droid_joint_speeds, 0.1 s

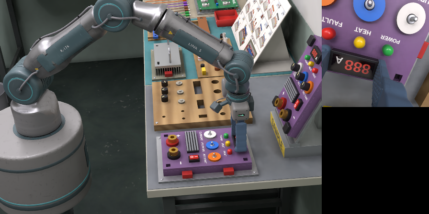R joints 33 46 75 6 60 -19, 594 -339 850, 3 9 -100, 28 95 9, 62. Torso joints 87. Base. Camera 1 -1546 1827, 24 81 -54, 94 -33 -7

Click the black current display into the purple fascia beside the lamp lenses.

[-0.01, -0.03, -0.01, 0.00, 0.04, 0.01, 0.41, 0.000, 0.000, 0.000, 0.00]
